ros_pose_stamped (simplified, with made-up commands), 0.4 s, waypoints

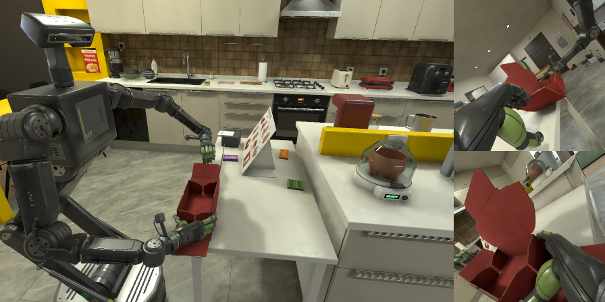R 476 -95 779, -8 97 -21, 100 9 3, 96, tips 15 -27 114, 21 122 113, 4 121 117, -12 121 112, -25 116 93. L 460 267 812, 14 -64 -75, -17 73 -66, 61, tips 15 -9 124, 21 -85 125, 4 -84 125, -12 -85 122, -28 -87 109. Base. Camera 630 -802 1394, -5 90 -43, 100 7 2
right_pose: {position: {x: 0.4763, y: -0.0949, z: 0.7787}, orientation: {x: -0.518, y: -0.582, z: -0.432, w: 0.455}}
right_gripper: {position: 0.0960}
right_thumb: {thumb_x: 0.0150, thumb_y: -0.0269, thumb_z: 0.1143}
right_index: {index_x: 0.0212, index_y: 0.1218, index_z: 0.1130}
right_middle: {middle_x: 0.0042, middle_y: 0.1210, middle_z: 0.1168}
right_ring: {ring_x: -0.0117, ring_y: 0.1210, ring_z: 0.1124}
right_little: {little_x: -0.0253, little_y: 0.1162, little_z: 0.0931}
left_pose: {position: {x: 0.4596, y: 0.2667, z: 0.8124}, orientation: {x: -0.105, y: 0.930, z: -0.350, w: 0.033}}
left_gripper: {position: 0.0606}
left_thumb: {thumb_x: 0.0151, thumb_y: -0.0090, thumb_z: 0.1243}
left_index: {index_x: 0.0210, index_y: -0.0848, index_z: 0.1251}
left_middle: {middle_x: 0.0041, middle_y: -0.0844, middle_z: 0.1255}
left_ring: {ring_x: -0.0121, ring_y: -0.0849, ring_z: 0.1217}
left_little: {little_x: -0.0276, little_y: -0.0872, little_z: 0.1091}
base: {forward: 0.0000, left: 0.0000, turn_left: 0.000}

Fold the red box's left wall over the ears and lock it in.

right_pose: {position: {x: 0.4695, y: -0.0906, z: 0.7624}, orientation: {x: -0.521, y: -0.555, z: -0.426, w: 0.489}}
right_thumb: {thumb_x: 0.0155, thumb_y: -0.0127, thumb_z: 0.1208}
right_index: {index_x: 0.0209, index_y: 0.1168, index_z: 0.1152}
right_middle: {middle_x: 0.0040, middle_y: 0.1136, middle_z: 0.1194}
right_ring: {ring_x: -0.0123, ring_y: 0.1199, ring_z: 0.1132}
right_little: {little_x: -0.0279, little_y: 0.1148, little_z: 0.0945}
left_pose: {position: {x: 0.4721, y: 0.2663, z: 0.8127}, orientation: {x: -0.050, y: 0.937, z: -0.344, w: 0.009}}
left_gripper: {position: 0.0609}
left_thumb: {thumb_x: 0.0151, thumb_y: -0.0085, thumb_z: 0.1242}
left_index: {index_x: 0.0211, index_y: -0.0851, index_z: 0.1251}
left_middle: {middle_x: 0.0041, middle_y: -0.0842, middle_z: 0.1255}
left_ring: {ring_x: -0.0121, ring_y: -0.0847, ring_z: 0.1217}
left_little: {little_x: -0.0279, little_y: -0.0876, little_z: 0.1092}
base: {forward: 0.0001, left: 0.0000, turn_left: 0.000}
